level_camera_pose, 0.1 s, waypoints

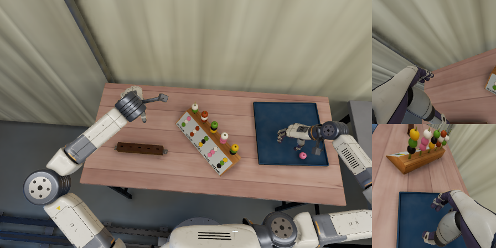R 436 1053 372, 0 99 -15, -81 9 58, 55, tips 15 12 124, 24 81 125, 6 81 126, -10 40 66, -21 39 59. L -188 845 455, 0 100 0, 25 0 -97, 96, tips 15 12 123, 21 -106 124, 4 -106 125, -13 -107 122, -28 -104 102. Base. Camera 1151, -2 91 41, 100 2 0
R609763343500599485419509558055t500500500i500500500m500500500r500500500l500500500 L453711364500600500525500403096t500500500i500500500m500500500r500500500l500500500 B500500500

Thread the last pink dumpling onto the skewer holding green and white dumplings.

R628771337501599485417509555054t500499500m500501500l501500499
